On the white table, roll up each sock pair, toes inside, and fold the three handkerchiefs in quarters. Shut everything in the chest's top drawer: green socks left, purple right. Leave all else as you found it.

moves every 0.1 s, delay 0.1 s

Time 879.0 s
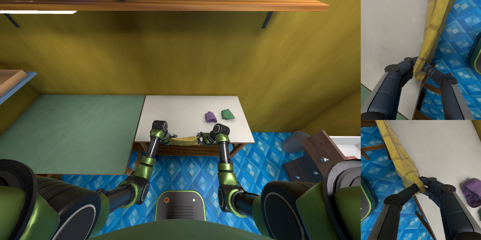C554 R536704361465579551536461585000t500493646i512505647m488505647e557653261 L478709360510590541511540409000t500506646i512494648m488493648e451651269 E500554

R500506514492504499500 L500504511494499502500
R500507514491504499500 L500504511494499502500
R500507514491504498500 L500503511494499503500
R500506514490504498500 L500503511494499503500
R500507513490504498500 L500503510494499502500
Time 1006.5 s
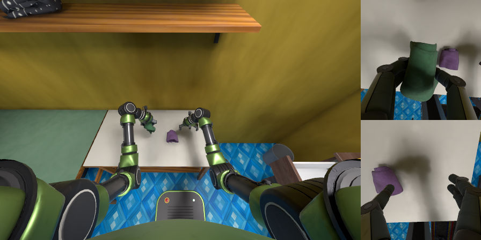C554 R512695373500599515600499505111t500435645i512563647m488563647e549647282 L443676371500598521600499503014t500516644i512485646m488484646e441648278 E500554

R460504496499498501500 L478499496
R461504497 L479499496
R463504497 L482499497
R465504497500499500500 L484499497
R471503497 L488499498
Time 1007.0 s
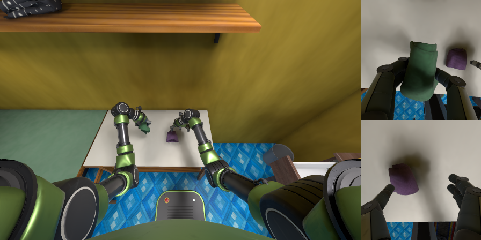C554 R497696372499599514600500506111t500435645i512563647m488563647e543645284 L436676370500598521600499503014t500516644i512485646m488484646e438647278 E500554

R478502498500499500500 L491499498
R487501498
L498499499
hold
hold
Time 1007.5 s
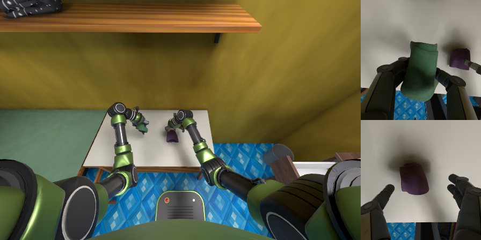C554 R490697372500599514600499507111t500435645i512563647m488563647e541644285 L433676370500598521600499503014t500516644i512485646m488484646e438647278 E500554

hold
hold
R501500499
R502500499 L502499498
hold
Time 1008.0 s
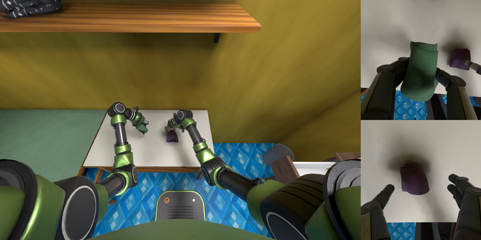C554 R490697372499599514600500507111t500435645i512563647m488563647e541644285 L433676370500598521600499503014t500516644i512485646m488484646e437647278 E500554

hold
hold
hold
R501499499 L501499499
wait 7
R499501498
R496503497500499500500
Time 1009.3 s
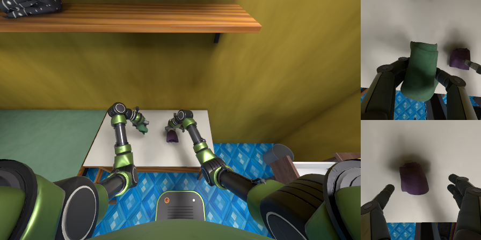C554 R490697372499599514600500507111t500435645i512563647m488563647e541644285 L433676370500598521600499503014t500516644i512485646m488484646e438647278 E500554

R492507496
R489510495500498500500
R487513495500497501500
R487515494500497501500
R489518495500497501500
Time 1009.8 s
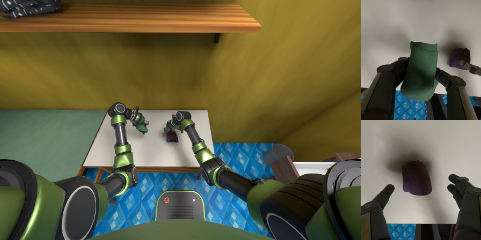C554 R487701371499599514600500510111t500435645i512563647m488563647e540643285 L433676370500598521600499503014t500516644i512485646m488484646e438647278 E500554

R493520496500497500500
R496521498
R498522498
R499522499
R500522499
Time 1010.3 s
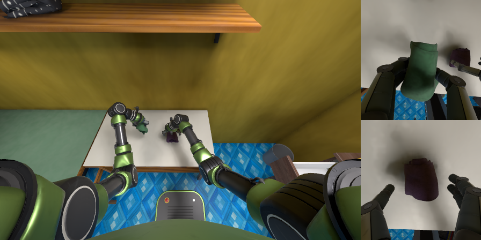C554 R484710370499599514599500513111t500435645i512563647m488563647e538643287 L433676370500598521600499503014t500516644i512485646m488484646e438647278 E500554

R500521499
R500520499
R501516499
R501512499
R501507499
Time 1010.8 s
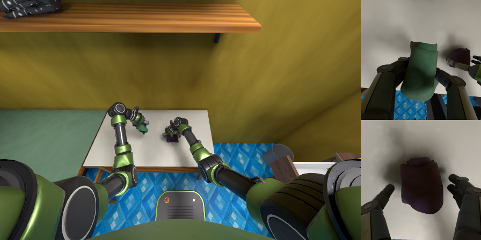C554 R484718370498599513599500513111t500435645i512563647m488563647e538642288 L433676370500598521600499503014t500516644i512485646m488484646e438647278 E500554

hold
hold
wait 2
Rt500505500i500496500m500497500
Rt500513500i500488500m500489500
Ri500488500m500489500
